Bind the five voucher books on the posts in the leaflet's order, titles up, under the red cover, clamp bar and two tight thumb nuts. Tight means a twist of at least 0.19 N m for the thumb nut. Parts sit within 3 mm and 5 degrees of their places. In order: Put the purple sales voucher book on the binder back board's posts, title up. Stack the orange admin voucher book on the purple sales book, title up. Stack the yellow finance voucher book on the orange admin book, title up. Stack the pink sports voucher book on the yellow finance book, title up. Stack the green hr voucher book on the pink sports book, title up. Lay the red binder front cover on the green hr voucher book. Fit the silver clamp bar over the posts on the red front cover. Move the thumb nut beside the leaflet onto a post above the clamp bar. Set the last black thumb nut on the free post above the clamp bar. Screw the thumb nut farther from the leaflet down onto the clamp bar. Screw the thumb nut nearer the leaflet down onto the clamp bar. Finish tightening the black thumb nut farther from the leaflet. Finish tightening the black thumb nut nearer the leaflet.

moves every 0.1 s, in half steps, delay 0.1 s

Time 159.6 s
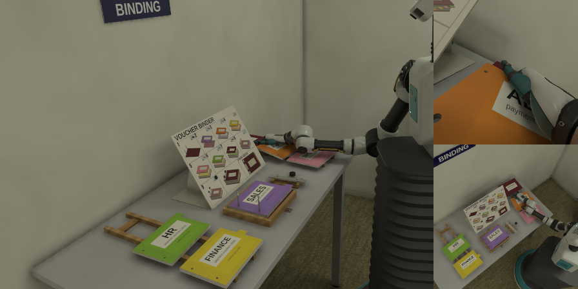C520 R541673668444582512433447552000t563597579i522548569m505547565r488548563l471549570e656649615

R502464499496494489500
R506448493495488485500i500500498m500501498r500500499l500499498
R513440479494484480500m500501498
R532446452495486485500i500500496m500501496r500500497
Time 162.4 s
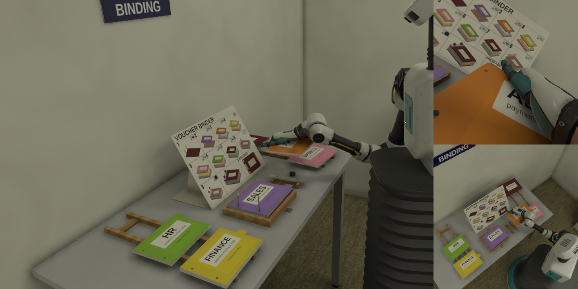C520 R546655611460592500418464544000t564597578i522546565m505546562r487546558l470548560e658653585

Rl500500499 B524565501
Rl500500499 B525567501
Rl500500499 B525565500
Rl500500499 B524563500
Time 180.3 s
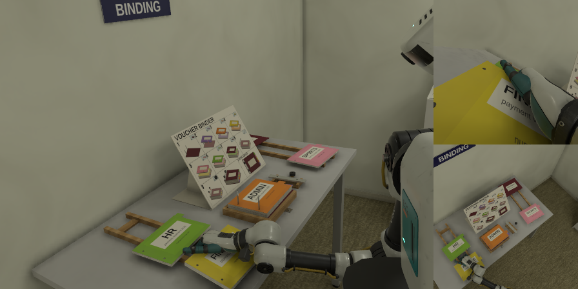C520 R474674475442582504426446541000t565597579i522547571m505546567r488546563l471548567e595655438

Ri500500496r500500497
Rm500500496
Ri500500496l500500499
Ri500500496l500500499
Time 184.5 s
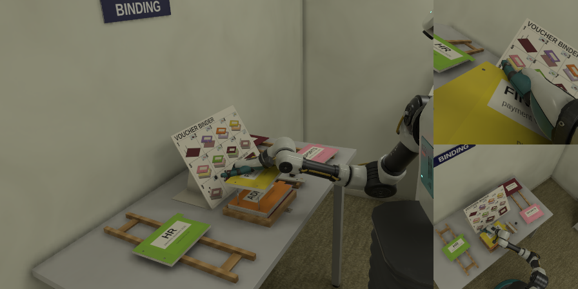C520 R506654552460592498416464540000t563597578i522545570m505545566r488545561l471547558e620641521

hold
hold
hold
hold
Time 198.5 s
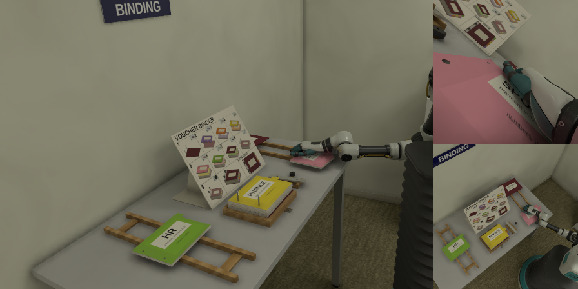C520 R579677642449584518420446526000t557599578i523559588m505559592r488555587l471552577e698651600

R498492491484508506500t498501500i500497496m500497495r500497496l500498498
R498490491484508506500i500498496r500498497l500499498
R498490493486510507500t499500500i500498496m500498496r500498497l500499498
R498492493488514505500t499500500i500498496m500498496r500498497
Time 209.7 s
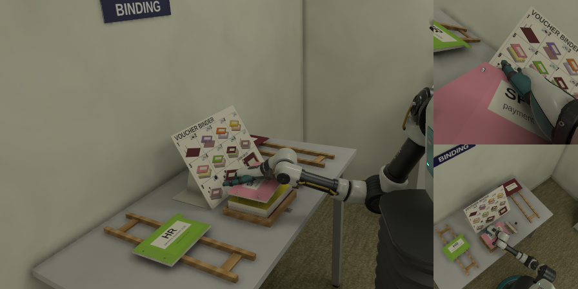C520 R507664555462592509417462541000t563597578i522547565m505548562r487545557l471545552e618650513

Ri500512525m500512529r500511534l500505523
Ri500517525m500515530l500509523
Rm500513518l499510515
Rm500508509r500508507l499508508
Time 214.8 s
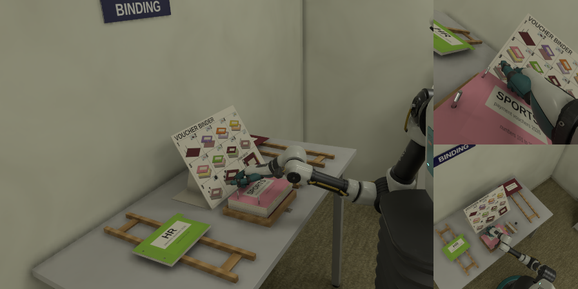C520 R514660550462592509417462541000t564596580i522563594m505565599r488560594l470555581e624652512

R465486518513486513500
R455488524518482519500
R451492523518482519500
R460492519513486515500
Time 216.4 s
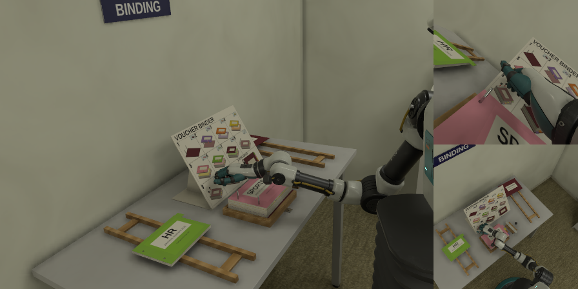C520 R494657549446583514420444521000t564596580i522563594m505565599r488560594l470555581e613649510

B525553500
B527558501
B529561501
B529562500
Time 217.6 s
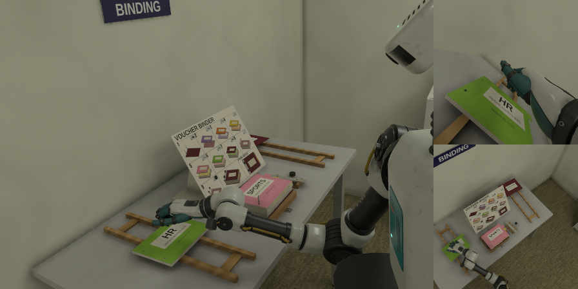C520 R452657493446583514420444520000t564596580i522563594m505565599r488560594l470555581e571649455

hold
hold
hold
hold
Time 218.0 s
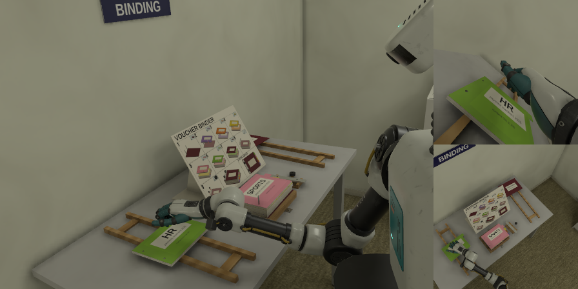C520 R452657494446583514420444521000t564596580i522563594m505565599r488560594l470555581e570649453

hold
hold
hold
R500496500
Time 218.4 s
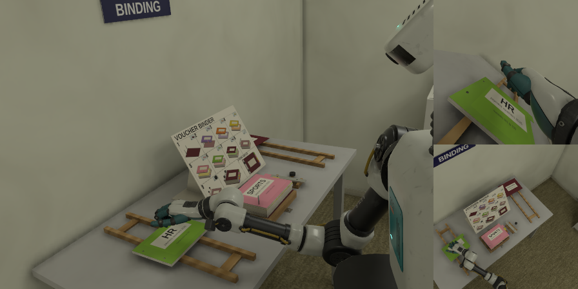C520 R452657493446583514420444521000t564596580i522563594m505565599r488560594l470555581e569649453

R491498504
R479498511
R457502527
R439506539
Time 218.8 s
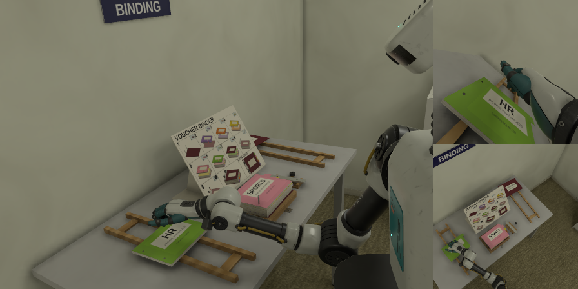C520 R448657495446583514420444521000t564596580i522563594m505565599r488560594l470555581e567648453

R432514545
R438520543
R456524529
R478520515
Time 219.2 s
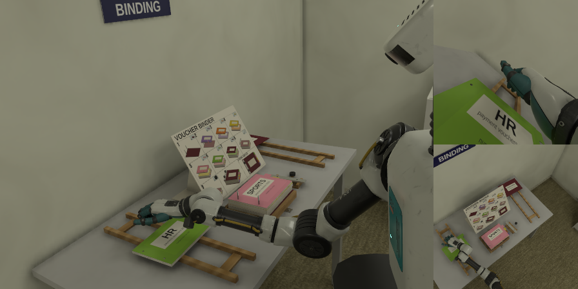C520 R435662504446583513419444521000t564596580i522563594m505565599r488560594l470555581e552641455

R495512505
R500500500
hold
hold
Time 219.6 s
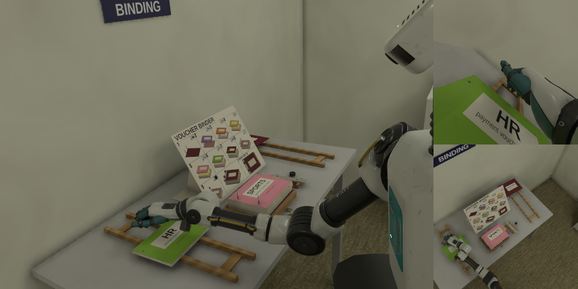C520 R433664505446583514420444521000t564596580i522563594m505565599r488560594l470555581e548638455

R500508500502496499500
R498522501505494497500
R500534502505494497500
R500538498505496497500
R502532499503496497500
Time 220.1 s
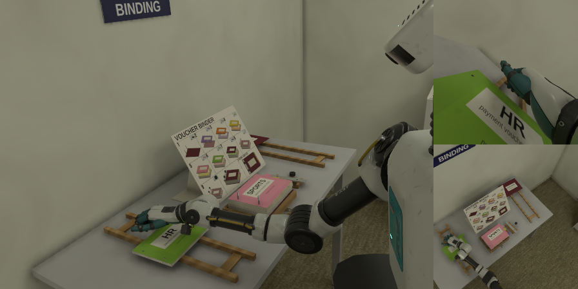C520 R433669506447584514418445517000t564596580i522563594m505565599r488560594l470555581e547637456

R505524497501496496500
R507518496501494496500
R508514494501496494500i500499499m500499499r500499499l500499499
R510506494m500498498r500498498
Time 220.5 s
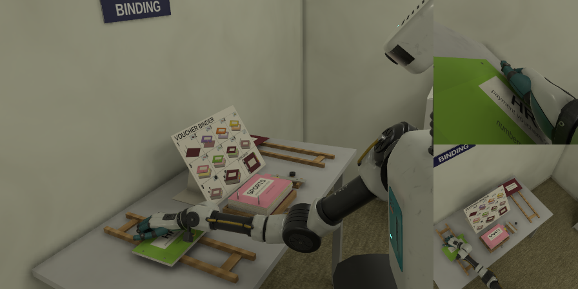C520 R433676506448585513416447513000t564596580i522563594m505565599r488560594l470555581e546637456

R513500491t499501500i500498498l500499499
R513498489t497502499i500498498m500498498r500498498l500499498
R513496489t495503499i500498498m500498498r500498498
R513498489
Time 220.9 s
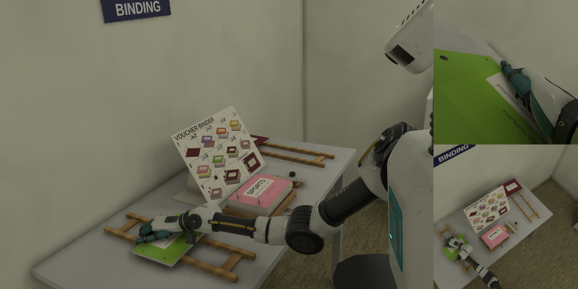C520 R435677505450586513415449512000t563596580i522561592m505563597r488558592l470554580e548638455

R513498491t497501500i500499498m500499498r500499498
R508498492498498501500i500499498m500498498r500499498l500499499
R506498493493500502500t498500500i500498498m500498498r500499498
R502494492489502504500i500498498m500498498r500498498l501499498
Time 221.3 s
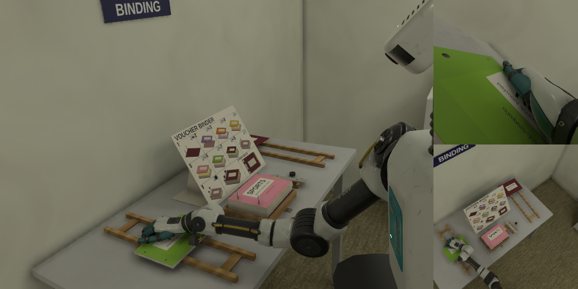C520 R437677503450586512415448512000t558599579i522560590m505561594r488556590l470553578e551640455

R502492492485506503500t498501499i500498498m500498497r500498498
R500490492483508502500t498501499i500498498r500498498
R500490492485508505500t498501499i500498498m500498497r500499498l500499499
R499488494486512507500
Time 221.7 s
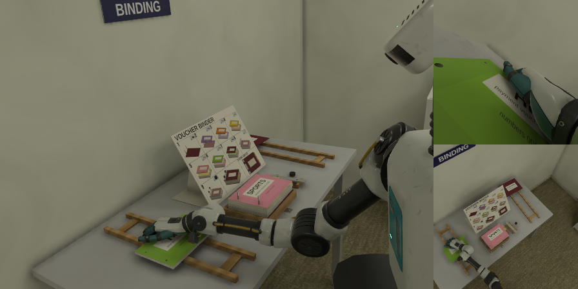C520 R437677502449586505417449520000t556599578i522557587m505558591r488554587l471553577e551640455

R499490494486516509500t499500500i500499498r500499499
R498492493487518509500i500499498m500499498r500499499
R498494493490516508500t499500500m500499498
R499492494493510504500i500499498r500499499
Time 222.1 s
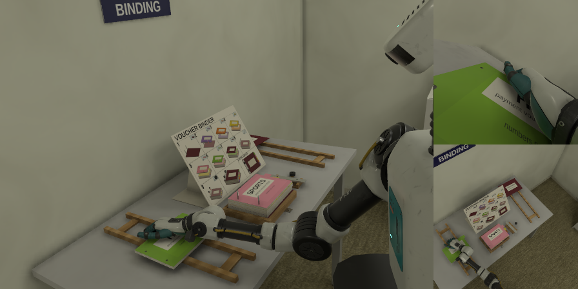C520 R436676501444583502422447534000t555600578i522555585m505557589r488553586l471552576e551642453

R501492496i500499497m500499497r500499498l500499498
Ri500499497m500498497r500499497
R502494499i500498497m500498497r500498497l500499498
R502492499i500498497m500498496r500498497l500499498
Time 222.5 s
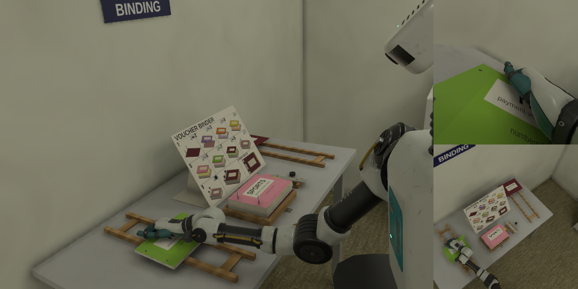C520 R436676500443582502425447539000t554600578i522554583m505555585r488552583l471551574e551642451

Ri500498496m500498496r500498497l500499498
Rm500498496r500499496l500499498
R503494497i500498496m500499496r500499497
R503492497i500499496m500499496r500499497l500499498
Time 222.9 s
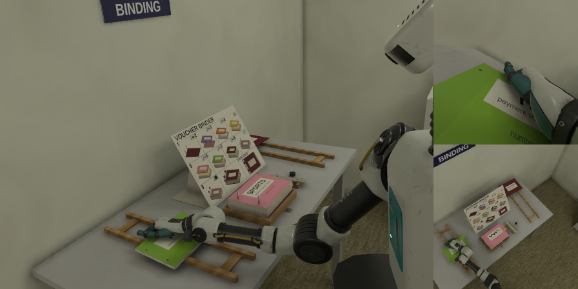C520 R436675500443582502425447539000t554600578i522552579m505553581r488550579l471550572e552642452

R500492498i500499496m500499496r500499497
R500492498i500499496m500499496r500499497
Ri500499496m500499496r500499497l500499498
Rm500499496r500499497
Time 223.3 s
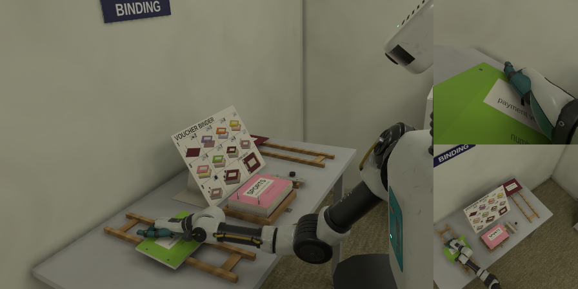C520 R436675500443582502425447539000t554600578i522550575m505551576r488549575l471549570e552642452

R502494499i500499496m500500496r500499497
R502492499m500500496r500499497l500499498
Ri500499496m500500496r500499497
Rm500500497r500500497
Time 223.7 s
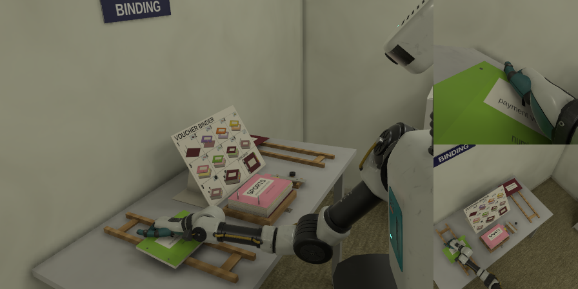C520 R436675500443582502425447539000t554600578i522549571m505551570r488547571l471548568e552642452

R501494496t503499501i500500496m500500497r500500497l500500498
R501492496t506498501m500500497r500500497
Rt508497502m500500497r500500497
Rt508497502i501500496m500500497r500500497l500500498
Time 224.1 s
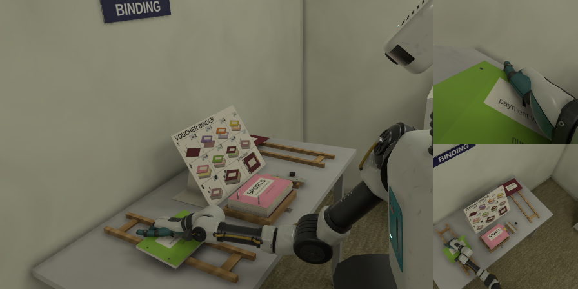C520 R436674500443582502425447539000t557599578i522548569m505551567r488547567l471548566e552642452

R502494499m500500497r500500497
R502492499m500500497r500500497
Ri500500496m500500497r500500497l500500499
R503492497m500500497r500500497l500500499
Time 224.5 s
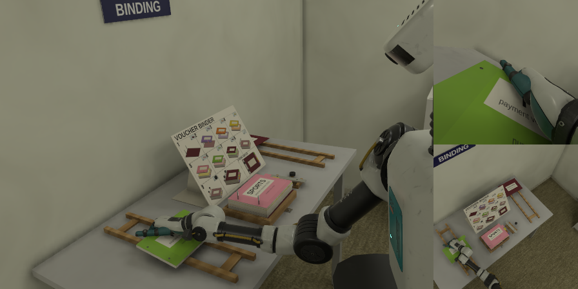C520 R436674500443582502425447539000t566596579i523548568m505550565r488547564l471548564e552642452

Rm500500496l500500499
Ri500500496r500500497l500500499
R500494498l500500499
Rl500500499
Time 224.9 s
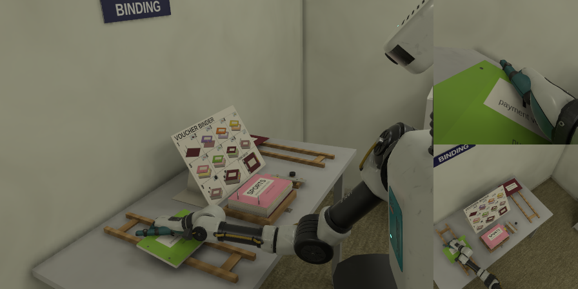C520 R436674500443582502425446539000t566596579i522547568m505549565r488547560l471548562e552642452

Rr500501497l500500499
Rl500500499
R501490496500500498500l500500499
R500484498499500496500l500500499
R500476498498500491500l500500499
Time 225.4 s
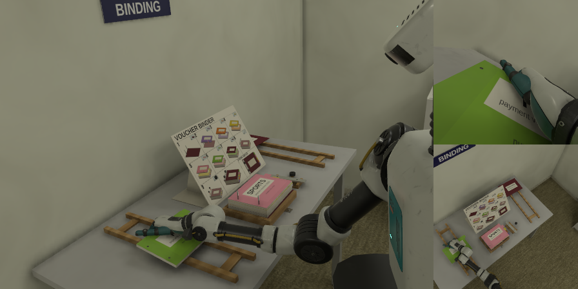C520 R436673500443582502425446539000t566596579i522547567m505549564r488547559l470548561e552642452

R500470498498500489500l500500499
R505460497499500485500l500500499
R511444496501502478500l500500499
R533440498501502478500l500500499
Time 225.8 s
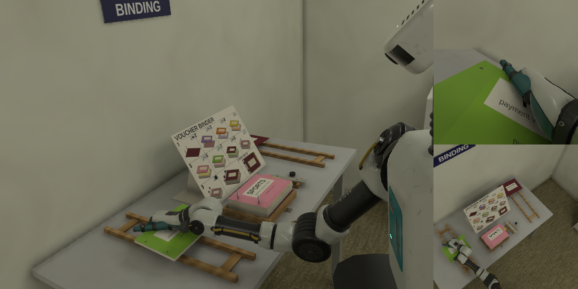C520 R436669500448586501422452539000t566596579i522547567m505549564r488547559l470548560e551641452

R564450497500500484500l500500499
R594468496500500490500t499499501l500500499
R606472495500500492500l500500499
R604474494l500500499
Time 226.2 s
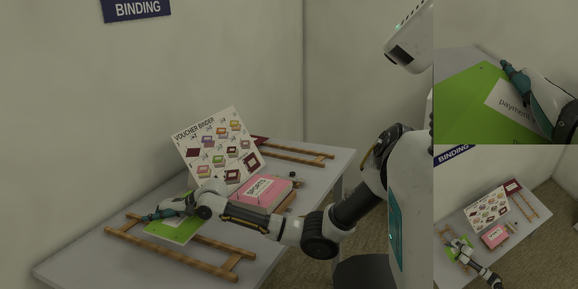C520 R448659500458591502417461540000t565597579i522547567m505549564r488546559l470548558e560644457

R596474494499498494500i500500496m500501496l500500499
R580480492498498493500l500500499
R557486495r499501497l500500499
R530492495499500496500m500501496l500500499
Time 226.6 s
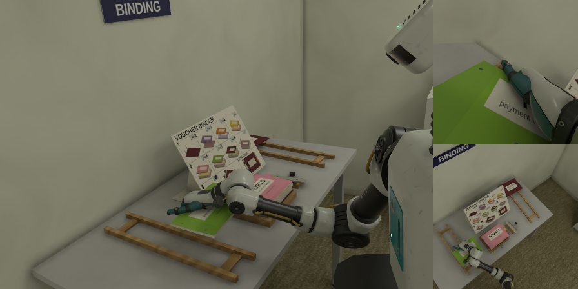C520 R468655499461592503416463540000t563597578i522546567m505548564r488546559l470548557e580644466

R513494497l500500499
Rr500501497
Rl500500499
hold
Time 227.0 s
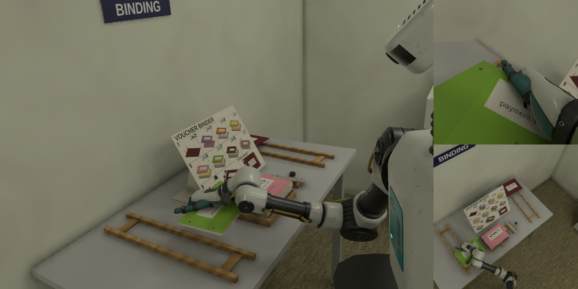C520 R472654499462593502415465540000t563597578i522546566m505548564r487546559l470548556e585642469

Rl500500499
B499497500
Rl500500499 B497491500
B494485500
Rl500500499 B491479500
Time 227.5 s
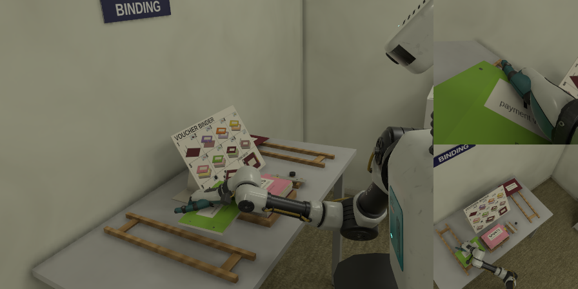C520 R472654500463593503415465540000t563597578i522546566m505548564r487546559l470547556e586642470

B489473500
Rl500500499 B487467500
B486464500
Rl500500499 B484460500
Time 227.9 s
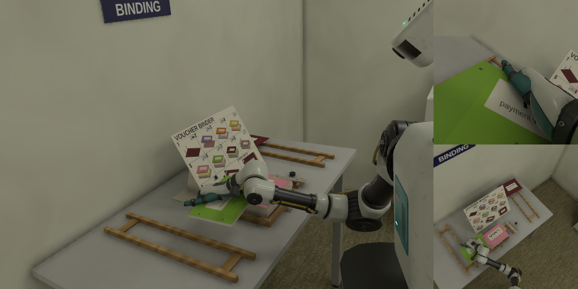C520 R479655510463593502415465540000t563597578i522546566m505548564r487546559l471547555e593642480

B484459500
Rl500500499 B483457500
B483456500
Rl500500499 B483456500
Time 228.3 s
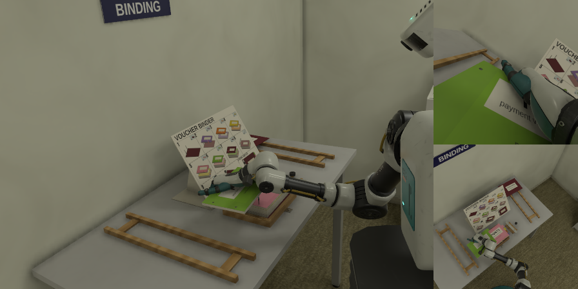C520 R489655526463593502415465540000t563597578i522546566m505548564r487546559l471547555e602642495

B483458500
B484460500
Rl500500499 B486463500
B488468500
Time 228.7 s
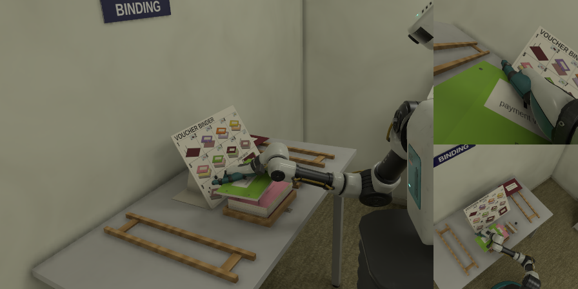C520 R500655542462593502415465540000t563597578i522546566m505548564r487546559l471546554e613642512

B489473500
Rl500500499 B491478500
B494485500
B496491500
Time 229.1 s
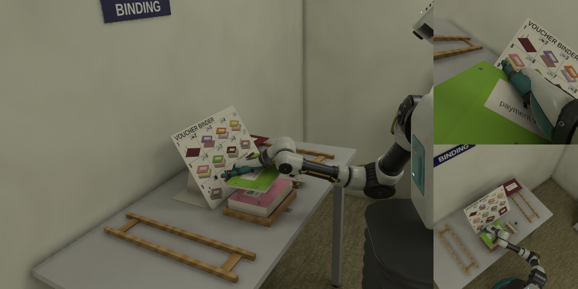C520 R507655553462593502415465540000t563597578i522546566m505548564r487546559l471546554e620642522

hold
hold
hold
hold
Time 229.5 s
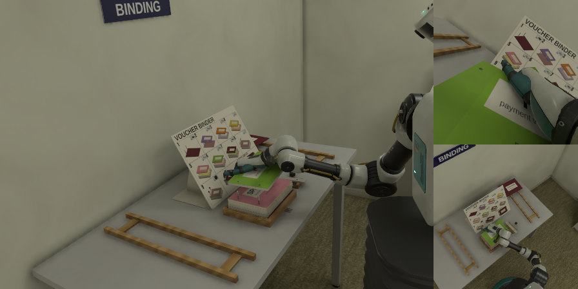C520 R508654554462593502415465540000t563597578i522546566m505548564r487546559l471546554e621643524

hold
hold
hold
hold
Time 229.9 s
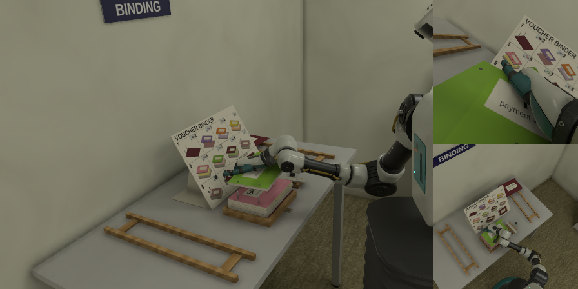C520 R508655555462593502415465540000t563597578i522546566m505548564r487546559l471546554e622642524

R500496498
R500500498500502500500
R500506498502502500500
R500508498501502502500
R500506498501502502500
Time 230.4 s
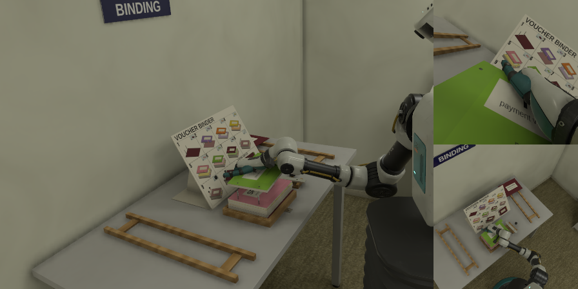C520 R508656555462592503416464540000t563597578i522546566m505548564r487546559l471546554e621643523

R500506498501502502500
R499508498501502502500
R498508500
R500508500500502500500
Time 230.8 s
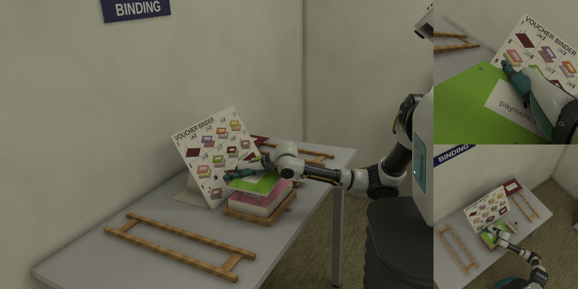C520 R507658555460591504417462541000t563597578i522546566m505548564r487546559l471546554e622644521

R502506499
R503506497
R502506499
R502508499
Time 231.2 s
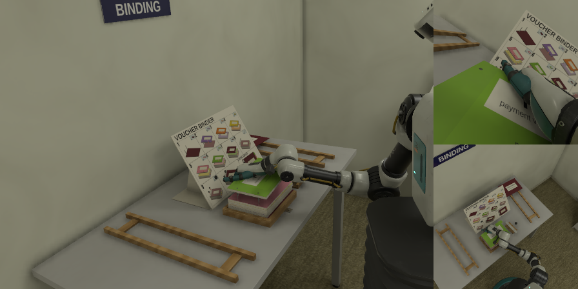C520 R507661555459591505418461542000t563597578i522546566m505548564r487546559l471546554e622645520

R502506499500500498500
R502500499503500497500
R500492498505500497500
R500492498
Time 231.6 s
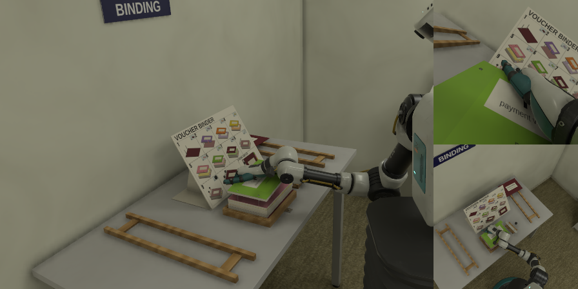C520 R508663555460592506417462541000t563597578i522546566m505548564r487546559l471546554e622646519

hold
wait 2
Rr500501497
Ri500500504m500499505r500499504l500500503
Ri500510524m500508529r501506529l500503522
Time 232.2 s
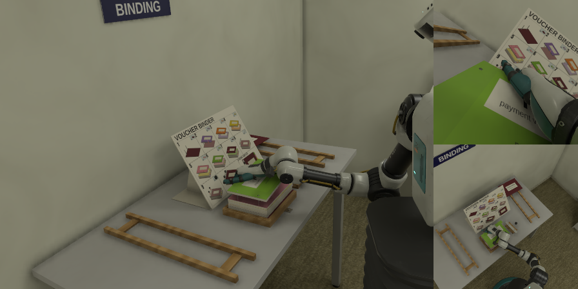C520 R508662555461592507417461541000t563597578i522546567m505548564r487546559l471546554e622646519

Ri501527535m500529544r500526544l498518535
R500496498i501533530m500536538r500530537l497520529
Rr500523518l496522515
Ri500512504m500513504r498513505l499511504
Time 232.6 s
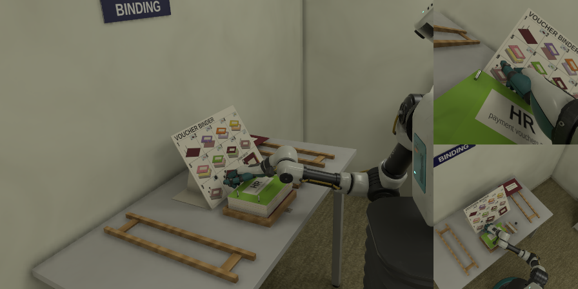C520 R507662555461592507417462541000t564596580i523573603m505576609r488569603l469562589e621646519

Rr499507502l500505501
Rl501500500
hold
R500496498l500499500
R500496500
